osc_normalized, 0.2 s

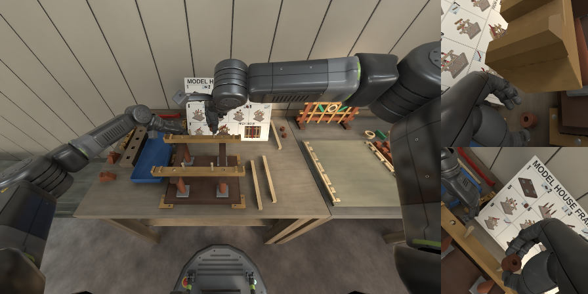R 488 26 1016, 1 2 -100, 97 26 1, 19, tips 15 29 124, 24 63 126, 6 64 125, -10 43 56, -22 42 51. L 583 200 830, 0 0 -100, -50 86 0, 38, tips 15 -20 125, 24 -73 126, 7 -73 126, -10 -41 66, -21 -39 60. Base. Head 0 45. Camera 107 1 1348, 66 0 -75, 0 -100 0

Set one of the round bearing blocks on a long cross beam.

[0.001, 0.001, -0.031, 0.000, 0.000, 0.000, 0.92, -0.004, -0.006, 0.000, 0.001, -0.006, 0.002, 0.000, 0.000, 0.000, 0.000, 0.000, 0.000, 0.000, 0.000, 0.000, 0.000, 0.000, 0.000, 0.000, 0.000, 0.000, 0.22, 0.000, 0.000, 0.000, 0.000, 0.000, 0.000, 0.000, 0.000, 0.000, 0.000, 0.000, 0.000, 0.000, 0.000, 0.000, 0.000, 0.000, 0.000, 0.000, 0.000]
